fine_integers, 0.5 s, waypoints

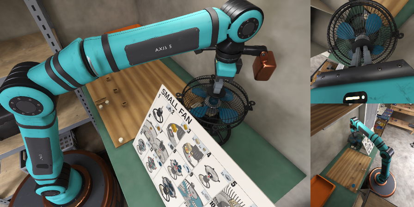R 767 -260 233, 0 0 -100, 68 74 0, 9. Base. Camera 385 -523 637, 31 59 -74, 86 -51 -5
76742,-25971,23288,-11389,-29239,-23,913,0,0,0

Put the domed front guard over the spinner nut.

76613,-25881,21987,-11383,-29226,-39,0,-20,4,4
